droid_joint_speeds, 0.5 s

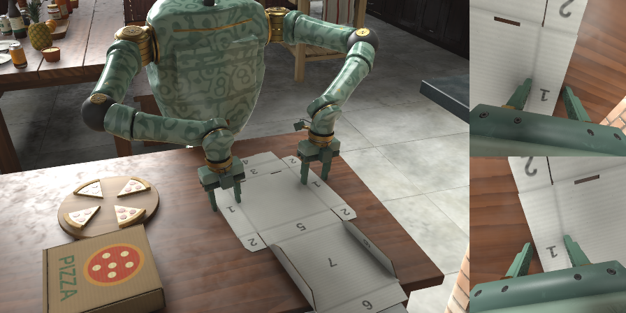R joints 87 35 -92 96 107 -92 90, 515 -138 15, 0 9 -100, 2 100 9, 58. L joints 102 31 -112 93 112 -77 82, 522 137 15, 0 -7 -100, 3 100 -7, 58. Torso joints 243. Base. Camera 1359 -466 718, -78 33 -53, 41 91 -3

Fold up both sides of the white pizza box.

[0.07, -0.16, -0.08, -0.06, 0.02, -0.11, 0.16, 0.48, 0.06, -0.17, -0.06, -0.05, 0.03, -0.12, 0.19, 0.48, 0.000, 0.000, 0.000, 0.000]
